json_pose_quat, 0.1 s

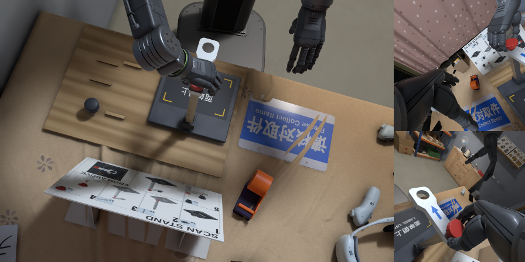R 622 -140 335, 0 0 -100, -13 99 0, 40, tips 13 13 104, 17 65 105, 4 65 105, -11 66 102, -23 67 91. L 544 63 397, 0 0 -100, -100 0 0, 81, tips 13 10 103, 18 -89 104, 3 -90 105, -11 -90 102, -24 -88 86. Base. Camera 1013 -186 1164, -31 6 -95, -8 99 9
{"right": {"position": [0.622, -0.140, 0.335], "rotation": [0.001, -0.067, 0.998, 0.000], "gripper": 0.040, "thumb": [0.013, 0.013, 0.104], "index": [0.017, 0.065, 0.105], "middle": [0.004, 0.065, 0.105], "ring": [-0.011, 0.066, 0.102], "little": [-0.023, 0.067, 0.091]}, "left": {"position": [0.544, 0.063, 0.397], "rotation": [0.001, 0.707, -0.707, -0.001], "gripper": 0.081, "thumb": [0.013, 0.010, 0.103], "index": [0.018, -0.089, 0.104], "middle": [0.003, -0.090, 0.105], "ring": [-0.011, -0.090, 0.102], "little": [-0.024, -0.088, 0.086]}, "base": [0.000, 0.000, 0.000]}

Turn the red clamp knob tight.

{"right": {"position": [0.621, -0.140, 0.335], "rotation": [-0.003, -0.069, 0.998, -0.001], "thumb": [0.012, 0.013, 0.104], "index": [0.018, 0.066, 0.105]}, "left": {"position": [0.543, 0.062, 0.398]}}
